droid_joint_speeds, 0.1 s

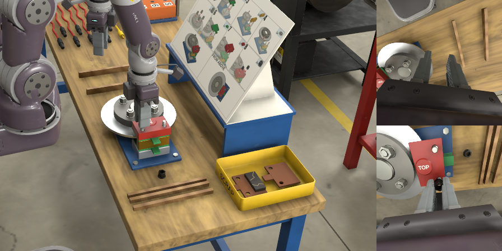R joints -15 7 48 104 0 21 -166, 352 -109 130, 0 0 -100, 2 -100 0, 16. L joints -3 1 33 119 0 26 -30, 332 176 190, 0 0 -100, 54 84 0, 31. Torso joints 747. Base. Camera -112 -1325 1070, 35 72 -59, 91 -40 6

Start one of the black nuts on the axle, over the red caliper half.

[0.02, 0.03, 0.05, 0.00, 0.00, -0.08, -0.02, 1.00, 0.00, 0.00, 0.00, 0.00, 0.00, 0.00, 0.00, 0.66, 0.000, 0.000, 0.000, 0.00]
